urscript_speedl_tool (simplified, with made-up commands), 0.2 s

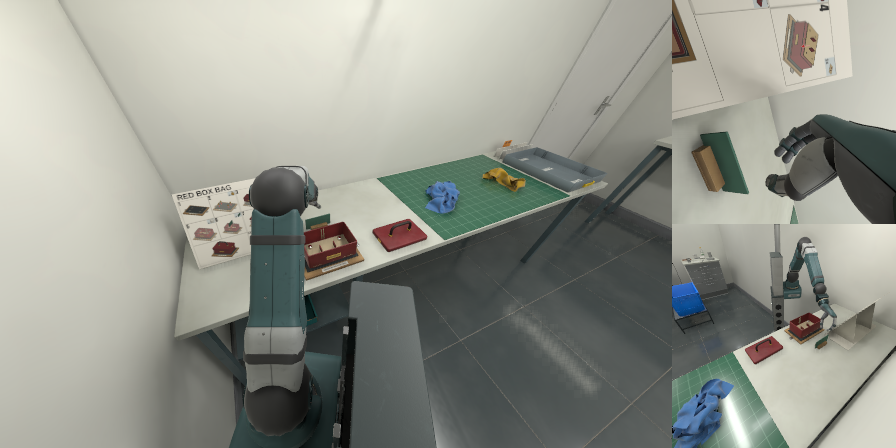R -86 579 796, 41 83 37, -55 -10 83, 27, tips 15 26 124, 24 68 125, 7 68 125. Base. Head -83 41. Camera 723, 0 66 75, 100 0 0

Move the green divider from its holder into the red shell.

speedl(in_tool([0.054, -0.002, 0.090, -0.04, -0.01, 0.06]), a=5)
rq_move(181)
set_thumb([0.000, 0.000, 0.000])
set_index([0.000, 0.005, 0.000])
set_middle([0.000, 0.000, 0.000])
set_base([0.000, 0.000, 0.00])
set_head([0.00, 0.00])
